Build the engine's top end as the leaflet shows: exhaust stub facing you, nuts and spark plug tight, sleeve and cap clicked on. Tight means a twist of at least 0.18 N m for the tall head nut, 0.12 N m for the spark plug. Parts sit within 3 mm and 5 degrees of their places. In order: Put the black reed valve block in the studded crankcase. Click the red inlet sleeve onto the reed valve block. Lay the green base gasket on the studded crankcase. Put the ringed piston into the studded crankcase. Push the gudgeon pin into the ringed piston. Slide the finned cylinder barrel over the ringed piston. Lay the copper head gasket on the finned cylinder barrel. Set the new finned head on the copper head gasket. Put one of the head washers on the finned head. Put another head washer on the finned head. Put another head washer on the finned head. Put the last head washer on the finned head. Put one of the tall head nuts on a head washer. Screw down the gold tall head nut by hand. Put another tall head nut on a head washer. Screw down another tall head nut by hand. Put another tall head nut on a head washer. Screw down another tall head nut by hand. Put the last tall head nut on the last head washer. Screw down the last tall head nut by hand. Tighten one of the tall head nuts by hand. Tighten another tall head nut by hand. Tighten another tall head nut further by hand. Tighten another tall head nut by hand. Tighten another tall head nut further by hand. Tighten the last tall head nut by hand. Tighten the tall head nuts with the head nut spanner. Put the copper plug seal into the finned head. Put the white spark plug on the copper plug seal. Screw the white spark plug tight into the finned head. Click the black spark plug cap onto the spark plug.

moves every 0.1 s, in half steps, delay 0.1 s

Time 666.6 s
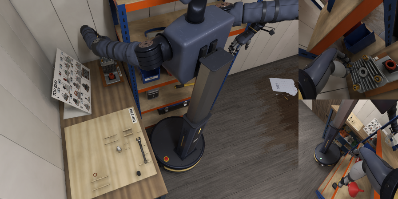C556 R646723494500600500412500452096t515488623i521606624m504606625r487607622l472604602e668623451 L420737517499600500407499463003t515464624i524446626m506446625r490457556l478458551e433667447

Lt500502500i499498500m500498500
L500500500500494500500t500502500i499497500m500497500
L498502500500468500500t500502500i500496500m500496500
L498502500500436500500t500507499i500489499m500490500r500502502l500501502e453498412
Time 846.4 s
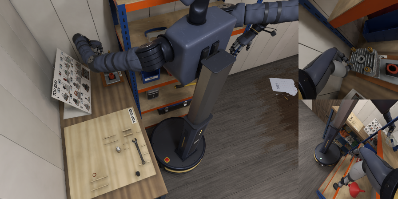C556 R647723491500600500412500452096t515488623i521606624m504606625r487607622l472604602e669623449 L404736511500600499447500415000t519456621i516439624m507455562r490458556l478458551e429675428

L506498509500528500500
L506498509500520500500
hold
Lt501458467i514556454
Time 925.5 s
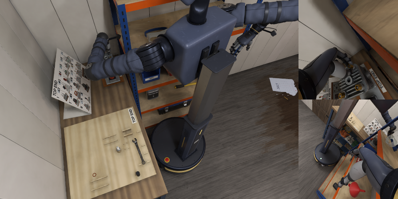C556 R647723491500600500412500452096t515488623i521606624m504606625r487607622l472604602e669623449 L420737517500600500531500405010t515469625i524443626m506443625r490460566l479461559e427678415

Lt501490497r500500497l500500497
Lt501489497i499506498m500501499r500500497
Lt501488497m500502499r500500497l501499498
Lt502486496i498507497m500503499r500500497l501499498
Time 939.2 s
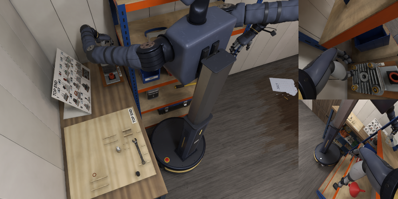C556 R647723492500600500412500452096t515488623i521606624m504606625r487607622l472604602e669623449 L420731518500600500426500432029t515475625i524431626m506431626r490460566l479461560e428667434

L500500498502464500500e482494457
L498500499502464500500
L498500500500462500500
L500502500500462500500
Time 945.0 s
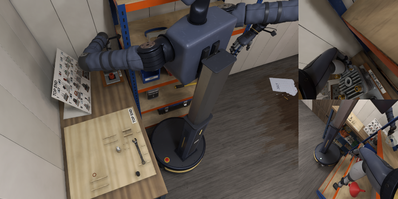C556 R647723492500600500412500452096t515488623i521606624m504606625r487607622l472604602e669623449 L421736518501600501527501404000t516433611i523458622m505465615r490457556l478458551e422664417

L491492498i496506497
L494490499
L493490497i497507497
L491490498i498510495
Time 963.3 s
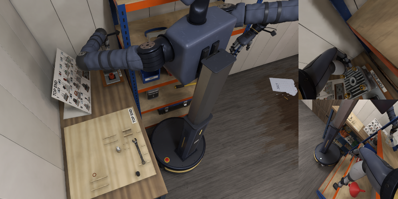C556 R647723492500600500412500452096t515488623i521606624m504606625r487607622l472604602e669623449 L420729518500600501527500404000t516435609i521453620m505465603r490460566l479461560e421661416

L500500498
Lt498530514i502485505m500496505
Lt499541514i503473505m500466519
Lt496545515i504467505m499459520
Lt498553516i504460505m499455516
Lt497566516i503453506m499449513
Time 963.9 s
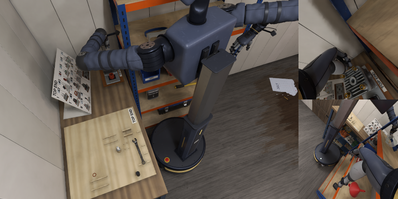C556 R647723491500600500412500452096t515488623i521606624m504606625r487607622l472604602e669623449 L420729518500600501527500404000t515438611i523448621m504448617r490460566l479461560e421661416

Lt501551506i500462500m502461503
Lt502527499i498480498m502476500
hold
Lt500508498i499498499
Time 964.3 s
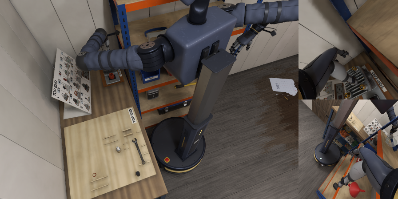C556 R647723491500600500412500452096t515488623i521606624m504606625r487607622l472604602e669623449 L420729518500600501527500404095t515506625i524396625m506396626r490460566l479461560e421661416

Lt500496500i500502500m500504500
Lt500487501i500509500m500512500
hold
Lt500490500i500506499m500511500
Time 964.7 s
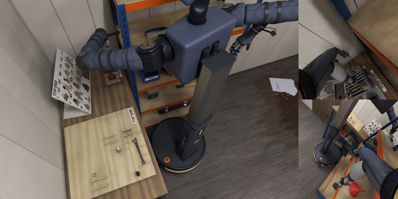C556 R647723492500600500412500452096t515488623i521606624m504606625r487607622l472604602e669623449 L420729518500600501527500404081t515500625i523406627m506403626r490460566l479461560e421661416

Lt500492499i500507499m500511500
Lt500491499i500510499m500512499
Lt500489500i500510500m500512500
Lt500489500i500512500m500512500
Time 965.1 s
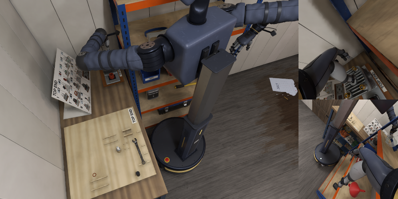C556 R647723492500600500412500452096t515488623i521606624m504606625r487607622l472604602e669623449 L420729518500600501527500404057t515489624i523416625m506417625r490460566l479461560e421661416

Lt500490500i500512500m500512500
Lt500492500i500510500m500505500
Lt500498500m500505500
Lt500497500
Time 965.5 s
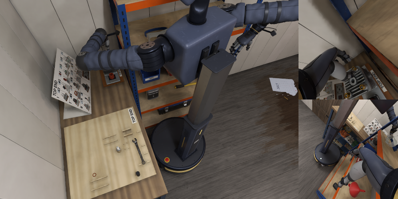C556 R647723492500600500412500452096t515488623i521606624m504606625r487607622l472604602e669623449 L420729518500600501527500404033t515477624i523430626m506429625r490460566l479461560e421661416

Lt501490498i500506499m500507498r500500499l500500499
Lt500498500i500501500m501500500l500499500
Ll500499500
Ll500500501
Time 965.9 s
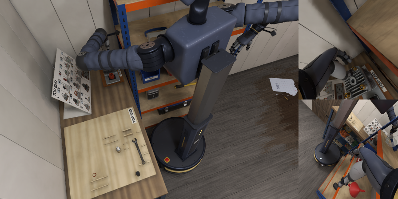C556 R647723492500600500412500452096t515488623i521606624m504606625r487607622l472604602e669623449 L420729518500600501527500404024t516472624i523433625m506433625r490460566l479461559e421661416

L498500499500498500500m500499500
L484502493500488500500t500501500r500500501
L469502489500476500500
L460502485500470500500
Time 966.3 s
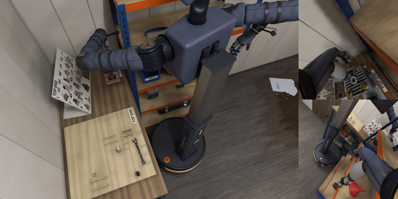C556 R647723492500600500412500452096t515488623i521606624m504606625r487607622l472604602e669623449 L418729517500600500533500406028t515475624i523432626m507431625r490460566l479461560e421662416

L457502481500466500500
L455504482500464500500
L457506483500466500500e500500498
L466518487498474500500
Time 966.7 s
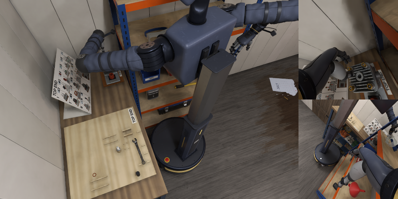C556 R647723491500600500412500452096t515488623i521606624m504606625r487607622l472604602e669623449 L409730513501600501556500417029t515475624i523432626m507431625r490460566l479461560e421663414

L475528491499482502500
L489534496
L496528499500496500500
L500518498
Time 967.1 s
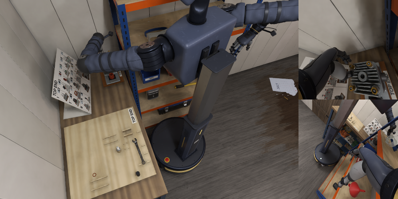C556 R647723492500600500412500452096t515488623i521606624m504606625r487607622l472604602e669623449 L404736512500600500565500424029t515475624i523432626m507431625r490460566l479461560e422665414

R500500500
hold
hold
L500500502
hold
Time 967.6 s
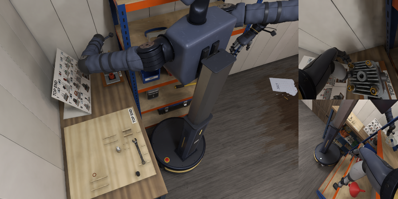C556 R647723492500600500412500452096t515488623i521606624m504606625r487607622l472604602e669623449 L404737511500600500565500424029t515475624i523432626m507431625r490460566l479461560e422666415

hold
L500498498
hold
hold
L500500502t500496500i500505500m500504500
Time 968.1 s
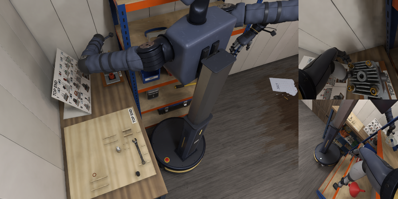C556 R647723492500600500412500452096t515488623i521606624m504606625r487607622l472604602e669623449 L404737511500600500565500424029t515475624i523432626m507431625r490460566l479461560e422666415

Lt500495500m500505500
Lt500495500i500506500m500505500
L500500498t500496500i500506500m500505500
Lt500496500i500506500m500505500
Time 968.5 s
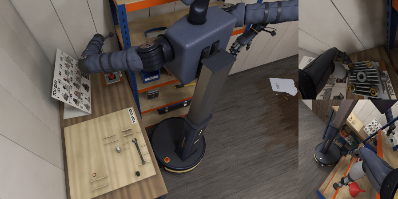C556 R647723492500600500412500452096t515488623i521606624m504606625r487607622l472604602e669623449 L404737512500600500565500424018t515470624i523438626m507436625r490460566l479461560e422666415

Lt500496500i500506500m500505500
Lt500496500m500505500
Lt500498500i500501499m500505500
Lt500501500m500505500
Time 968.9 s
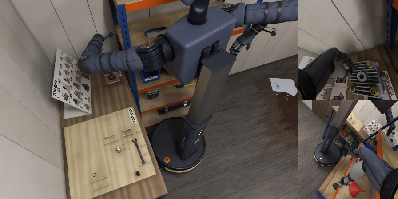C556 R647723492500600500412500452096t515488623i521606624m504606625r487607622l472604602e669623449 L404737511500600500565500424010t515467625i524442626m507443625r490460566l479461560e422666415

Lm500505500
Lt500497499i500503499m500500499
Lt500492498i499505499m499501499r500500498l500500498
Lt500494498i499504499m500500499r500500497
Lt500495499r500500497l501500497
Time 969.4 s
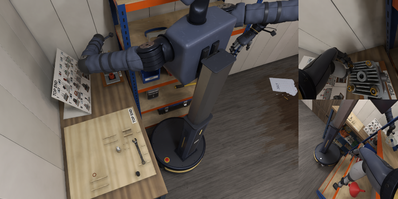C556 R647723492500600500412500452096t515488623i521606624m504606625r487607622l472604602e669623449 L404737511500600500565500424007t515466624i524442626m506447624r490460565l478461559e422666415

Lr500500497
Ll500499498
Lr500499498l500499498
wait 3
Lt501491497i499506498m499502499r499499498l500500499
Lt501489497i499507498m499503499r500500497l500500498
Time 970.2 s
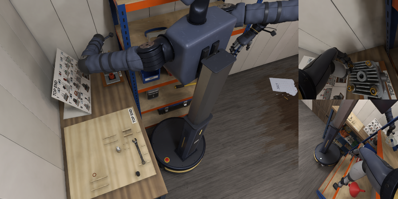C556 R647723492500600500412500452096t515488623i521606624m504606625r487607622l472604602e669623449 L404737511500600500565500424006t515466624i524442626m507447624r490459561l479460555e422666415

Lr500499497
Lt501488496i499508497m500502499r500499497l500499498
Li498509497l500499498
Lt501488496
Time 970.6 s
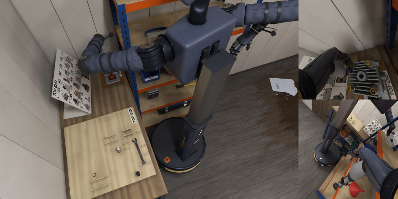C556 R647723492500600500412500452096t515488623i521606624m504606625r487607622l472604602e669623449 L404737511500600500565500424004t515465624i524442626m506449623r490458557l478459552e422666415

Lr500499499l500499499
Lt501487496
Lt502485495i498510496m500502499
Lt502480492i498513495m500505497
Lt502479492
Lt502478492i497514495
Lt503476490i496515494m499505498
Lt503474488i496516493m499506497
Lt503473488i496517492
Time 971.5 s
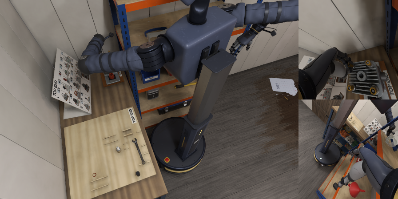C556 R647723491500600500412500452096t515488623i521606624m504606625r487607622l472604602e669623449 L404737511500600500565500424001t515464624i525442626m506452622r490457556l478458551e422666415

L499500502m500502499
hold
Lt505470485i494518492m500504498
Lt506464480i494521490m500507496
Lt506463480i495524489
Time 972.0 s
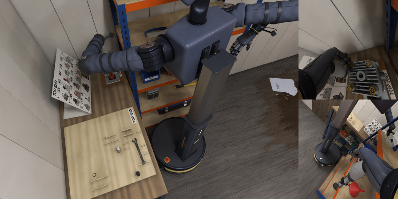C556 R647723491500600500412500452096t515488623i521606624m504606625r487607622l472604602e669623449 L405737511500600500565500424000t515463624i524442625m506454621r490457556l478458551e422666415

Lt505462479i498527487m499506497
Lm499503499
hold
Lt503465481i495526488m499506497
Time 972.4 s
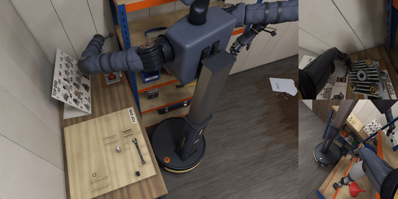C556 R647723491500600500412500452096t515488623i521606624m504606625r487607622l472604602e669623449 L404737511500600500566500425000t517462624i524441626m506458619r490457556l478458551e422666415

R498500502 Lt504469482i495523490m499505496
Lt503485491
Lm500505497
Lt503485490
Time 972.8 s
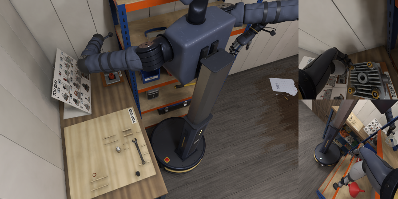C556 R647723492500600500412500452096t515488623i521606624m504606625r487607622l472604602e669623449 L403737512500600500566500424000t516441615i524449624m505461617r490457556l478458551e422666415

L504500493t503487491i494517492m500504498
L505498495t502494497i495514494m500501500r499500499l500500499
L500500500500500500500t501499500i495512496m500498502
L500500498
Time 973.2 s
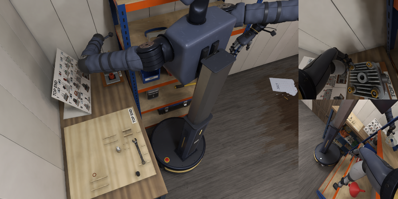C556 R647723492500600500412500453096t515488623i521606624m504606625r487607622l472604602e669623448 L404737512500600500565500424000t516440616i526448625m505461618r490457556l478458551e422666415

Lt502497499i496512495m500499501
Li496513494l501500500
L501502498
L501500498t501502501i497511496m500498502
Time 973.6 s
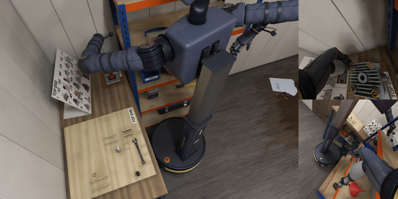C556 R647723492500600500412500452096t515488623i521606624m504606625r487607622l472604602e669623449 L403737512500600501565501424000t515441617i524447626m505460619r489457555l478458550e422666415

L503496497t501505503i498509497m501496503
L503490495t501508504i498507498m501495503
L501488498t500508504
L502488500t499509504m501495503
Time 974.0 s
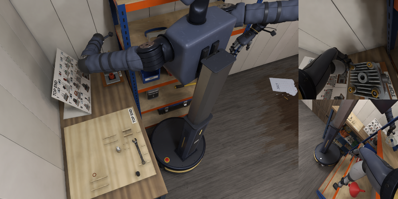C556 R647723492500600500412500452096t515488623i521606624m504606625r487607622l472604602e669623449 L404736512500600500566500424000t516442617i525446626m505460620r489457555l478458550e422665415

L502488500t499509504i497507497r500500501
L502488500t499510504m501494503l500500501
L500488498t499510505i498506498l500501501
L500490498m501493504r500500501
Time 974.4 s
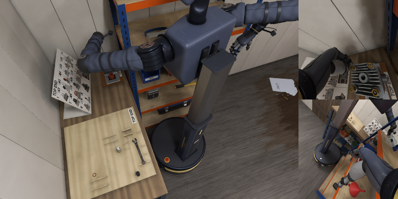C556 R647723492500600500412500452096t515488623i521606624m504606625r487607622l472604602e669623449 L404733512500600500566500424000t516443618i525447626m505460620r489457556l478458551e422664415

L500490500t499510505r500501501l501501501
L500488502t499511505m501493504r500501501
L500488502m501492504r500501502l501500502
L500490500r500501502
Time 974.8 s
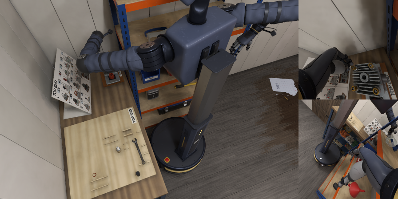C556 R647723491500600500412500452096t515488623i521606624m504606625r487607622l472604602e669623449 L404731512500600500566500424000t516443618i525447626m505459621r490458557l478459552e421664414

Lr500500502l500500502
Ll500501501
L500500498r500500501
hold
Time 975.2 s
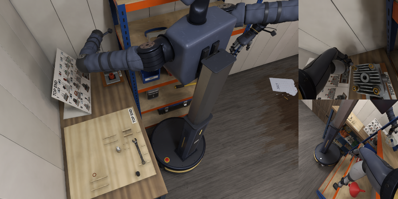C556 R647723491500600500412500452096t515488623i521606624m504606625r487607622l472604602e669623449 L404730512500600500565500424000t516443618i525447626m505459621r490458560l478460554e421663414

hold
Lt499513505i498503499m501491504l501500501
Lt499526507i500491501m502477506r500500502l501500502
Lt498544507i502475501m502465506r500499503l501501504
Lt499552507i501468500m502455506r500499503l500501504
Lt498537501i498474498m500466501r500500502
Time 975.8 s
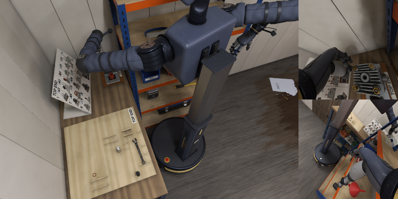C556 R647723491500600500412500452096t515488623i521606624m504606625r487607622l472604602e669623449 L404730512500600500565500424023t516471625i527430627m507434626r490458562l479461557e421663414

Lm499484499
Li498495499r500501501
Lt500502500r500501501
hold
